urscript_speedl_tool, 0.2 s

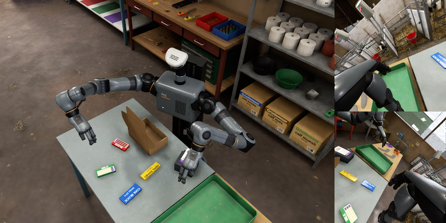R -408 1060 905, 0 100 -1, 68 -1 -74, 77, tips 17 0 124, 28 93 125, 6 94 125, -13 40 67. L 97 1144 751, 0 100 0, 50 0 87, 96, tips 17 13 122, 29 -106 124, 6 -107 125, -13 -40 67. Base. Camera 1450, 0 70 72, 100 0 0

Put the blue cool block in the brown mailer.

speedl(in_tool([0.110, -0.055, 0.140, -0.07, -0.06, -1.06]), a=5) # right
rq_move(50) # right
set_thumb([0.000, 0.000, 0.000]) # right
set_index([0.000, 0.000, 0.000]) # right
set_middle([0.000, 0.000, 0.000]) # right
set_ring([0.000, 0.000, 0.000]) # right
speedl(in_tool([0.143, -0.064, 0.114, 0.00, 0.00, 1.14]), a=5) # left
rq_move(19) # left
set_thumb([0.000, -0.017, 0.003]) # left
set_index([-0.003, 0.023, 0.003]) # left
set_middle([0.000, 0.017, 0.000]) # left
set_ring([0.000, 0.000, 0.000]) # left
set_base([0.000, 0.000, 0.00])
